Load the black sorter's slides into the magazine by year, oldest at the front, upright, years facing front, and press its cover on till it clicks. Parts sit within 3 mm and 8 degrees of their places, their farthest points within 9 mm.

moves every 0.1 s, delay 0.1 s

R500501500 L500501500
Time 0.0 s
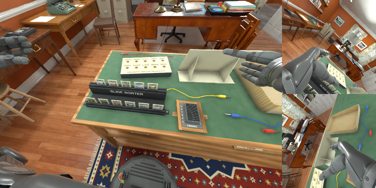C553 R574548322471531591590540515096t515488623i521606624m504606625r487607622l472604602e631547246 L422532314580520556557500418096t515512623i521394624m504394625r487393622l472396602e381601254 E512545

Rm500498500
Ri498500500m500481499r500489501l500498501
Ri496500500m500456485r500458494l502476507
Ri495500500m502446462r502437467l506446496
Rm502461457r503451448l507440468
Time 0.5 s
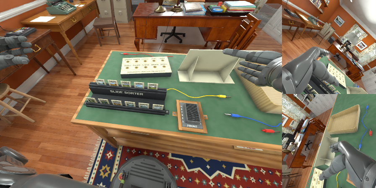C553 R574548322471531591590540515091t515488623i519605624m504582622r487588622l472597606e631547246 L422532314580520556557500418096t515512623i521394624m504394625r487393622l472396602e381601254 E512545

Ri498500500m502484470r502479458l505463455
Rl501490466
R501502500m500499494
Rm500500496r500500498l500502495
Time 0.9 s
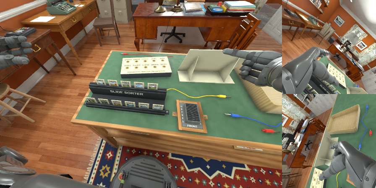C553 R574548322471531591590540515072t515488623i515605624m506544579r490539571l479538566e631547246 L422532314580520556558500418096t515512623i521394624m504394625r487393622l472396602e381601254 E512545

Rm500500497r500500498l500501497 B497502501
Rr500500498l501500498 B489508502
Rr500500498 B477516505
B466524507
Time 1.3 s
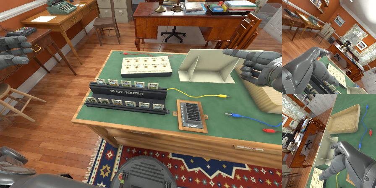C553 R573548322471531591590541515072t515488623i515606624m506544574r490539568l478539560e630547245 L422532313580521556558500418096t515512623i521394624m504394625r487393622l472396602e380600253 E512545

B458530509
Rr500501499 B452535510
B448537511
B448537510
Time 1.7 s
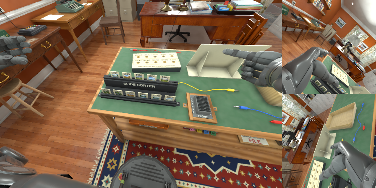C553 R573548322471530591590540515072t515488623i515606624m506544574r490540567l479539560e630547247 L422532314580520556557500418096t515512623i521394624m504394625r487393622l472396602e380600255 E512545

B450535510
B456532509
B465526508
B474519506
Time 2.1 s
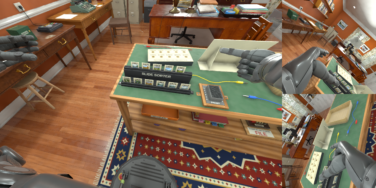C552 R575548328471531591591540515072t515488623i515606624m506544574r490540567l479539560e633548254 L423533319580520556557500418096t515512623i521394624m504394625r487393622l472396602e383599261 E512545

L503499501 B484511503
hold
hold
hold
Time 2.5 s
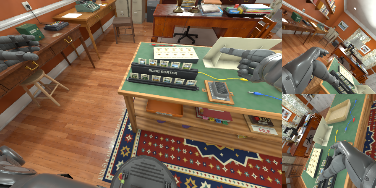C552 R576548328471531591590540515072t515488623i515606624m506544574r490540567l479539560e633549254 L424533319580520556557500418096t515512623i521394624m504394625r487393622l472396602e382599261 E512545

hold
hold
hold
hold
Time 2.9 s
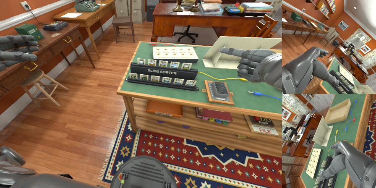C552 R575548328471531591590540515072t515488623i515606624m506544574r490540567l479539560e631548253 L423533319580520556558500418096t515512623i521394624m504394625r487393622l472396602e381599260 E512545

hold
R502503502500500500500 L502502503 E499500
E486495
E460487
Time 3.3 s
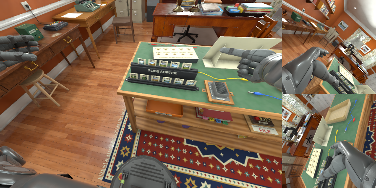C552 R575548328471531591590540515072t515488623i515606624m506544574r490540567l479539560e631548253 L423533319580520556558500418096t515512623i521394624m504394625r487393622l472396602e382600260 E512545

E433478
E418473
E426476
R500501502
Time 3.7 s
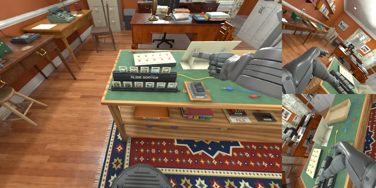C548 R553549340453531583585540534072t515488623i515606624m506544574r490540567l479539560e624550279 L406534299566520572574500432096t515512623i521394624m504394625r487393622l472396602e378601233 E499541

hold
hold
hold
hold
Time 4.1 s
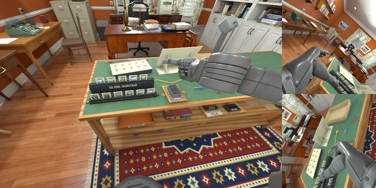C545 R534550347440531574579540547072t515488623i515606624m506544574r490540567l479539560e614551298 L396535283554520582584500445096t515512623i521394624m504394625r487393622l472396602e379602213 E490537

hold
hold
R492507503499496497500t500504501i500497501
R483513504498492494500t500509502i500491502
R476519505497488492500t500511501i500489501
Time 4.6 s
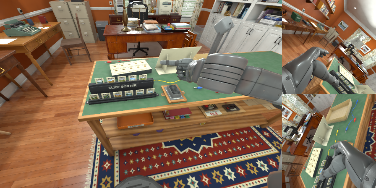C545 R531552347438533571578538550069t515490624i515604624m506544574r490540567l479539560e613551299 L396535282553520582584500445096t515512623i521394624m504394625r487393622l472396602e379602212 E490537

R472522504497485490500t500513500i500488500
R471524503497484490500t500510500i500489500
R470524502497484490500t500511500i500488500
R471524500497484490500t500512500i500487500
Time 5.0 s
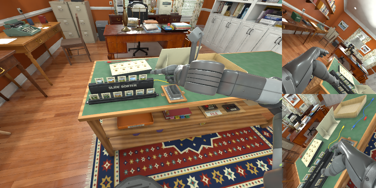C545 R520561347430545556571530564046t515505625i515587625m506544574r490540567l479539560e609553303 L396535282553520582584500445096t515512623i521394624m504394625r487393622l472396602e379602212 E490537

R471525498498483490500t500511500i500488500
R471525497499483491500t500510500i500488500
R471525497499484491500t500509500i500488500
R472525495499484491500t500509500i500488500e489499508
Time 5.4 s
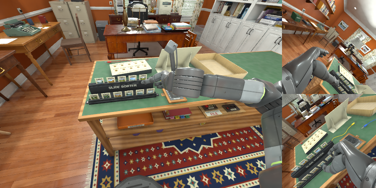C545 R507571345426556537557522579024t515519625i515571626m506544574r490540567l479539560e604556307 L396535282553520582584500445096t515512623i521394624m504394625r487393622l472396602e379602212 E490537

R472526494499483491500t500510500i500495500e489499508
R473526492500483492500t500504500e490501507
R473526491500482492500t501515496i502484495m500500499r500500498l500501499
R473525490501482493500t500502500i500497500m501500500r500500499
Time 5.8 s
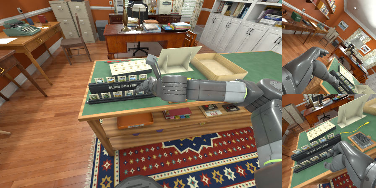C545 R495582341427566519539516591011t515528625i516563625m506544574r490540567l479539560e598558311 L396535282553520582584500445096t515512623i521394624m504394625r487393622l472396602e379602212 E490537

R474525489501483493500t500505499i500496499m501500500
R474526487502483493500t502519493i503485493m500500498r500500498l500500498
R474526486502482493500t500502500i500499500m499500500r500500501l500499501
R475525485502482494500t499493502i498509503r500500501
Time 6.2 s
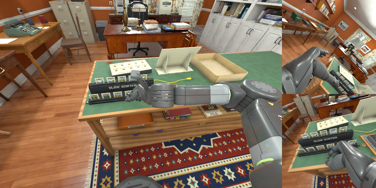C545 R484593334432573503516511598000t516540622i518551622m507544573r490540565l479540558e592561314 L396535282553520582584500445096t515512623i521394624m504394625r487393622l472396602e379602212 E490537

R476525484502482495500
R478523484503483495500
R480521485503485496500
R485516489502489497500
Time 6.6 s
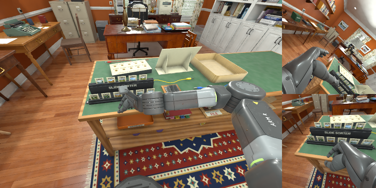C545 R475602327439578490491507599005t515532624i516560625m506544574r490540566l479539560e586564317 L396535282553520582584500445096t515512623i521394624m504394625r487393622l472396602e379602212 E490537

R491511494501493499500e494497503
R497505498e498495501
R500502500500499500500e500497500
hold
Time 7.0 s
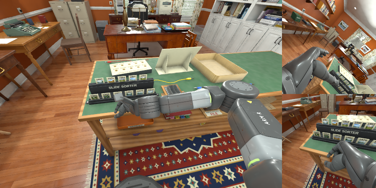C545 R472606323441580486483505598005t515532624i516560625m506544574r490540566l479539560e582565318 L396535282554520582584500445096t515512623i521394624m504394625r487393622l472396602e379602212 E490537

hold
R500502502
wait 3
R500502502
R500503503
hold
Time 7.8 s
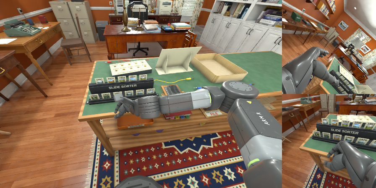C545 R472606324441580486483505598005t515532624i516560625m506544574r490540566l479539560e582565318 L396535282554520582584500445096t515512623i521394624m504394625r487393622l472396602e380602212 E490537

hold
hold
Re501504499
Re502518496
Re501531493
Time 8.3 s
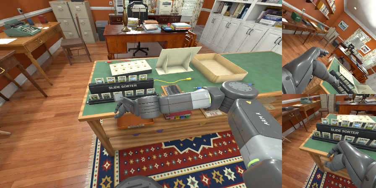C545 R471606324441580486483505598005t515532624i516560625m506544574r490540566l479539560e582566318 L396535282554520582584500445096t515512623i521394624m504394625r487393622l472396602e380602212 E490537

Re500537491
Re497538489
Re495538487
Re493538486
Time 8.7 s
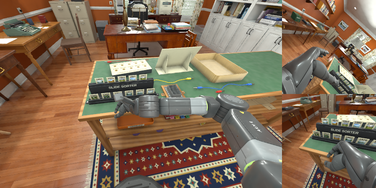C545 R472606324441580485483505598005t515532624i516560625m506544574r490540566l479539560e582580314 L396535282554520582584500445096t515512623i521394624m504394625r487393622l472396602e379602212 E490537

Re491537484
Re488537483
Re485536481
Re483535480
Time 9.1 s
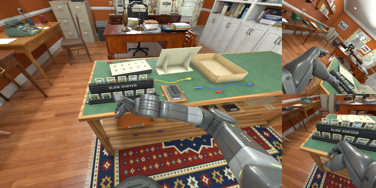C545 R472606324441580485483505598005t515532624i516560625m506544574r490540566l479539560e578596308 L396535282554520582584500445096t515512623i521394624m504394625r487393622l472396602e379602212 E490537

Re487525485
hold
hold
hold
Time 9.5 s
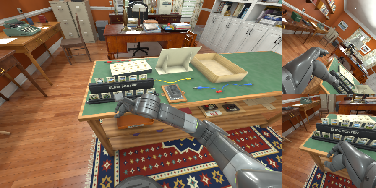C545 R472606324441580485483505598005t515532624i516560625m506544574r490540566l479539560e574606302 L396535282554520582584500445096t515512623i521394624m504394625r487393622l472396602e379602212 E490537

R504500511
R509497522500501500500
R514493536500503500500
R517491544501504500500e509488506
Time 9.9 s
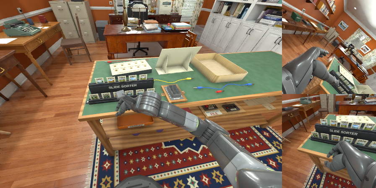C545 R473605328441580486483505598005t515532624i516560625m506544574r490540566l479539560e575604303 L396535282554520582584500445096t515512623i521394624m504394625r487393622l472396602e379602212 E490537

R519490550501504500500e509487506
R519490551501504500500
R519490552501505500500
R519492549501505500500
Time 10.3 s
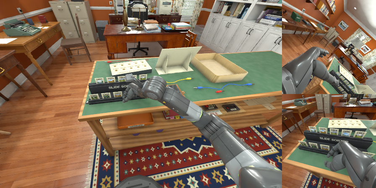C545 R480600347441580490489504599005t515532624i516560625m506544574r490540566l479539560e578599306 L396535282554520582584500445096t515512623i521394624m504394625r487393622l472396602e379602212 E490537

R514502537
R509511523500502500500
R504516511
R502514505
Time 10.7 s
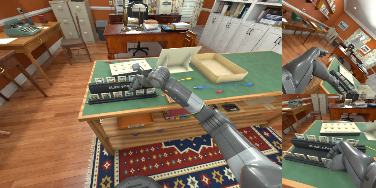C545 R486600362440580493494503600005t515532624i516560625m506544574r490540566l479539560e579595308 L396535282554520582584500445096t515512623i521394624m504394625r487393622l472396602e379602212 E490537

R500509502
hold
hold
hold
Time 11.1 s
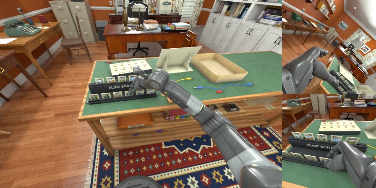C545 R486603363440580494494503600005t515532624i516560625m506544574r490540566l479539560e579597307 L396535282554520582584500445096t515512623i521394624m504394625r487393622l472396602e379602212 E490537

Rt500505500i501496500
R500503502
Ri500495500
Rt500504500i500495500
Rt500504500i500495500
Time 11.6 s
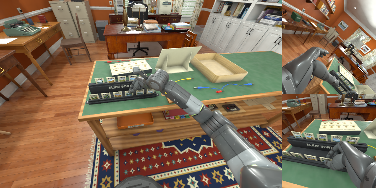C545 R486604363440580494494503600000t515536624i516556625m506544574r490540566l479539560e579597307 L396535282554520582584500445096t515512623i521394624m504394625r487393622l472396602e379602212 E490537

Rt500504500i501495500
Rt500501499i500497499
Rt500505498i501493497m500500499r500500498l500501498
Rt501509497i501493497m500500497r500500497l501500497
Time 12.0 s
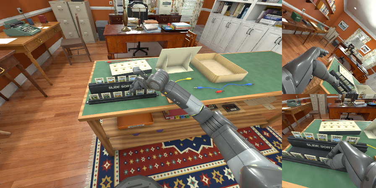C545 R486604363440580494494503600000t515538625i516552626m506544574r490540566l479539560e579597307 L396535282554520582584500445096t515512623i521394624m504394625r487393622l472396602e379602212 E490537

R501499502r500500497l501501497
R501490501t501510497i501496498m500500497r500500497l501501497
R501480502i501496498m500500497r500500497
R503471502t501509497i501496498m500500497r500500497l500500498e503488506
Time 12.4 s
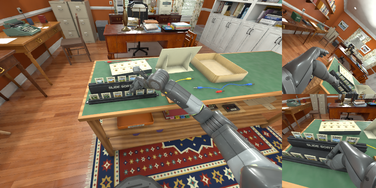C545 R487602363440580494494503600000t515537625i517550625m506544571r490540563l479540556e579596307 L396535282554520582584500445096t515512623i521394624m504394625r487393622l472396602e379602212 E490537

R508469503m500500497r500500497l500500498e506487505
R524477503e521488498
R542490504m501500497r500501497l500501498e538492488
R554498505e547494480
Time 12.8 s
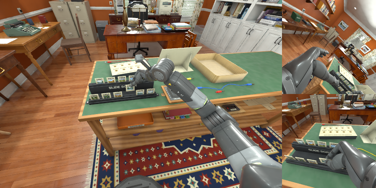C545 R491590363440580494494503600000t515537624i517550625m506544567r490540559l479540554e581591310 L396535282554520582584500445096t515512623i521394624m504394625r487393622l472396602e380602212 E490537

R556500505m500500497l500501498e548494476
R555501505
R555502504t502510497m500501498r500501499l500501499
R555501504
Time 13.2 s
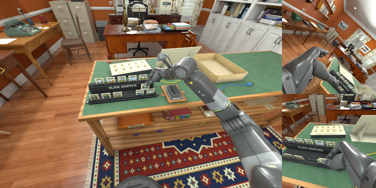C545 R513589364440580494494503600000t515537624i517550625m506544564r490541557l478541551e597589302 L396535282554520582584500445096t515512623i521394624m504394625r487393622l472396602e379602212 E490537

R555501505
R555501505i500497498r499502499
R556501505
R555501505
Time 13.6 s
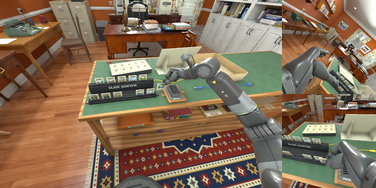C545 R536589365440580494494503600000t515537624i517550625m507545563r490542556l478542551e611585292 L396535282554520582584500445096t515512623i521394624m504394625r487393622l472396602e379602212 E490537

R553503506
R540508505e524487470
R526513504
R512515504
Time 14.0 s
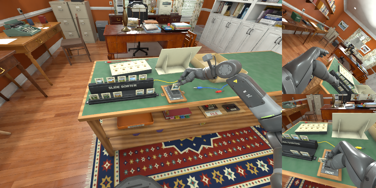C545 R556590366440580494494503600000t515537624i517550625m507545563r490543556l478542551e619581283 L396535282554520582584500445096t515512623i521394624m504394625r487393622l472396602e379602212 E490537

R505513504
R501508503
hold
hold
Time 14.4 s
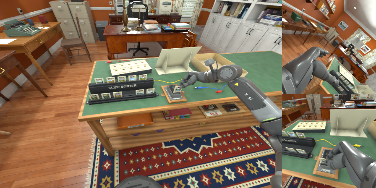C545 R559595366440580494494503600000t515537624i517550625m507545563r490543556l478542551e620582281 L396535282554520582584500445096t515512623i521394624m504394625r487393622l472396602e379602212 E490537

hold
R501503502498500500500
R502504501496500500500
R502506501
R501506503
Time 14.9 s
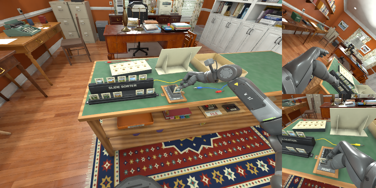C545 R560595366440580491494506600000t515537624i517550625m507545563r490543556l478542551e620582282 L396535282553520582584500445096t515512623i521394624m504394625r487393622l472396602e379602212 E490537

R501507503
R501507503
R501508503
R501507503
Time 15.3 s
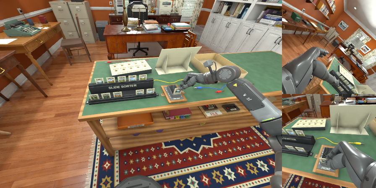C545 R560598366440580491494507600000t515537624i517550625m507545563r490543556l478542551e620582281 L396535282553520582584500445096t515512623i521394624m504394625r487393622l472396602e379602212 E490537

R501507503
R501507503
R501508503
R501508503
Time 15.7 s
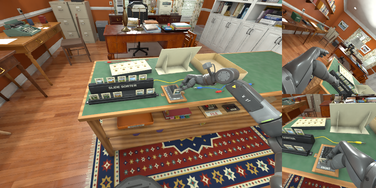C545 R560600366440580491494507600000t515537624i517550625m507545563r490543556l478542551e620583281 L396535282553520582584500445096t515512623i521394624m504394625r487393622l472396602e379602212 E490537

R501507503
R501506503
R501505503
hold
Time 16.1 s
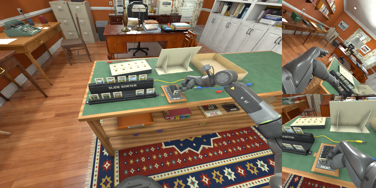C545 R560603366440580491494507600000t515537624i517550625m507545563r490543556l478542551e620584280 L396535282553520582584500445096t515512623i521394624m504394625r487393622l472396602e379602212 E490537

hold
hold
Rt501505499i500499500
R500502503t501500500i500501500
Rt500499500
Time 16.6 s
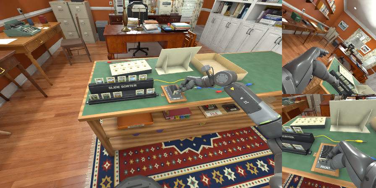C545 R560603366440580491494507600000t515537625i517551625m507545563r490543556l478542551e620584280 L396535282553520582584500445096t515512623i521394624m504394625r487393622l472396602e379602212 E490537

Rt500498500i500501500
R501500503t500498500i499503501
R501498503t500498499i499505501
R501491502t500493499i498515500m500499504r500498504l501498502
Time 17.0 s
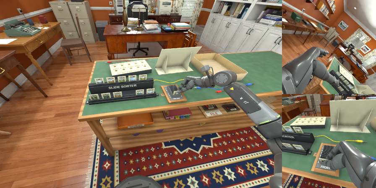C545 R560603366440580491494507600000t515533625i517550625m507545563r490543556l478542551e620584280 L396535282553520582584500445096t515512623i521394624m504394625r487393622l472396602e379602212 E490537

R498483503t500494500i499512500m500499506r500499503l500499503
R485477504t500498500i499507499m500499504r500498507l501498506
R468476505t500502500m500500506r500500504l500499504
R457478506t500504500m499500505r500500504
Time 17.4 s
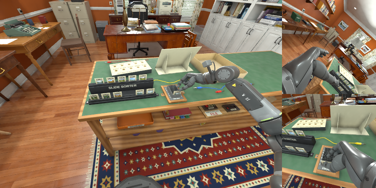C545 R557596366440580491494507600010t515528624i516562626m507544568r490541560l478540554e619582283 L396535282553520582584500445096t515512623i521394624m504394625r487393622l472396602e379602212 E490537

R453481507m499500505r500500502l500500502
R450485508r500500502
R449489510r500500502
R448493512501500501500m500500501l501500501
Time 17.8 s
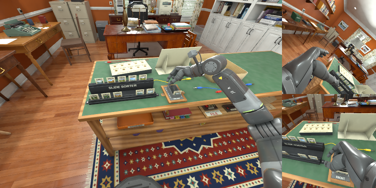C545 R538588368441580491494507600006t515532624i515562625m506543573r490541564l478540558e610583294 L396535282553520582584500445096t515512623i521394624m504394625r487393622l472396602e379602212 E490537

R449497514r500499501
R449500514
R448500515501501500500l500500501
R449500515e467501519
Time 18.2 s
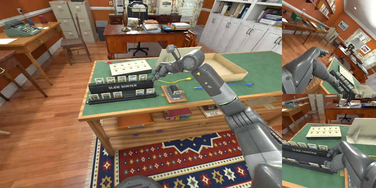C545 R516585372440580491493506600006t515532624i515562625m506543574r490541566l479539559e595585306 L396535282553520582584500445096t515512623i521394624m504394625r487393622l472396602e379602212 E490537

R449500515
R449501515
R449500515
R449501515501500500500
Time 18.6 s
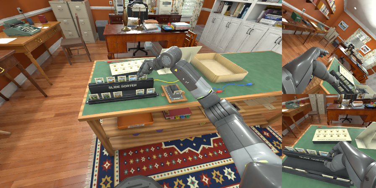C545 R495585377440580492494505600006t515532624i515562625m506543574r490540566l478539560e578584314 L396535282553520582584500445096t515512623i521394624m504394625r487393622l472396602e379602212 E490537

R453502514
R466509511
R482517507
R494519505e502511495
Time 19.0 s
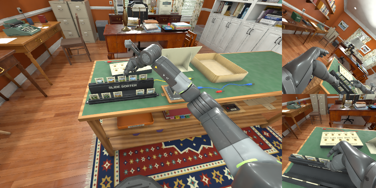C545 R476586382441580493494505600006t515532624i515562625m506543574r490540566l478539560e562581319 L396535282553520582584500445096t515512623i521394624m504394625r487393622l472396602e380602212 E490537

R499514503
R500507503
hold
R500502503
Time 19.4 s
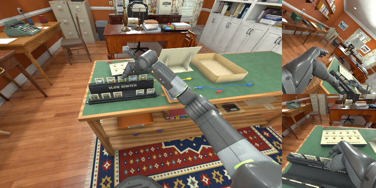C545 R474591382440580493494505600006t515532624i515562625m506543574r490540566l478539560e561584318 L396535282554520582584500445096t515512623i521394624m504394625r487393622l472396602e379602212 E490537

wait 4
R500501503
hold
hold
hold
R500502503t500505500i501495500
R500503503
Rt500505500i501495500
